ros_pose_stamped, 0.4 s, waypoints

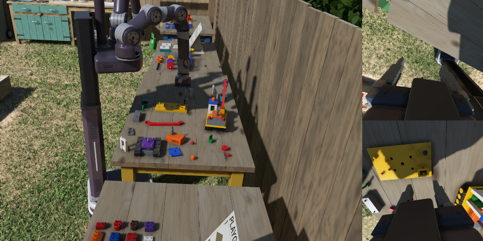R 390 -65 902, -1 0 -100, 97 -24 -1, 53. L 209 515 1070, 0 0 -100, 0 -100 0, 94. Base. Camera -118 -1798 1677, 25 85 -46, 96 -26 4
right_pose: {position: {x: 0.3895, y: -0.0648, z: 0.9023}, orientation: {x: -0.788, y: -0.616, z: 0.004, w: 0.000}}
right_gripper: {position: 0.0533}
left_pose: {position: {x: 0.2088, y: 0.5150, z: 1.0703}, orientation: {x: 1.000, y: 0.000, z: -0.001, w: 0.000}}
left_gripper: {position: 0.0940}
base: {forward: 0.0000, left: 0.0000, turn_left: 0.000}

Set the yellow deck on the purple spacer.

right_pose: {position: {x: 0.4012, y: -0.0474, z: 0.8833}, orientation: {x: -0.818, y: -0.575, z: 0.003, w: 0.004}}
left_pose: {position: {x: 0.2089, y: 0.5154, z: 1.0700}, orientation: {x: 1.000, y: 0.000, z: 0.000, w: 0.000}}
base: {forward: 0.0001, left: 0.0000, turn_left: 0.000}
